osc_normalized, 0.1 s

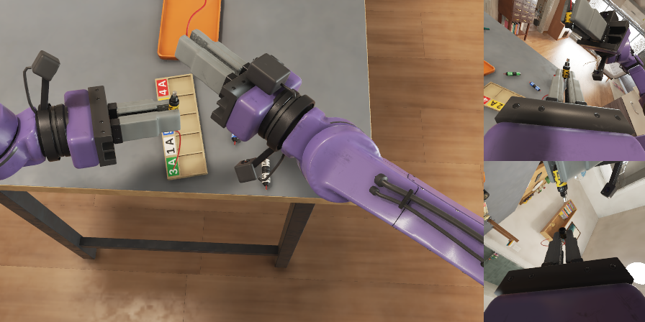R 544 -152 251, 73 68 4, -62 64 45, 11. L 503 -111 169, 12 -98 -15, -92 -17 36, 11. Camera 200 -170 769, 36 -4 -93, -11 -99 0

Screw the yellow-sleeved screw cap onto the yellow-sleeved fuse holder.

[-0.027, 0.027, -0.037, 0.017, -0.037, 0.001, 1.00, 0.000, 0.000, 0.000, 0.000, 0.000, 0.000, 1.00]
